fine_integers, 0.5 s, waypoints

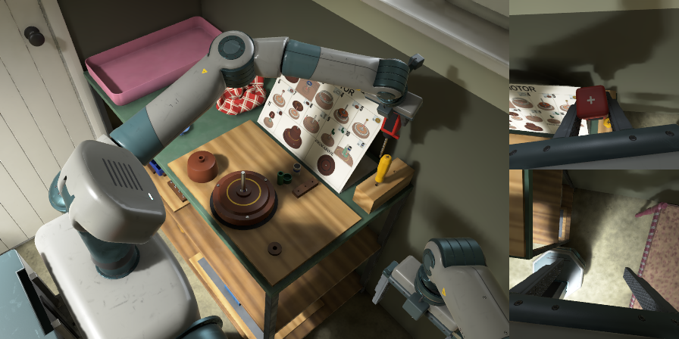R 448 -337 245, 0 0 -100, 0 -100 0, 128. L 844 33 302, 56 12 -82, 20 -98 -1, 42. Base. Camera 28 -390 1075, 40 51 -76, 79 -62 0
44780,-33719,24466,-31403,30,2,12800,84405,3312,30221,-29213,-2918,-9132,4188,0,0,0

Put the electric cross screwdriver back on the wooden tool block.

44777,-33698,24457,-31403,31,-7,12800,90297,-278,23506,-29922,123,-9572,3189,2,2,1
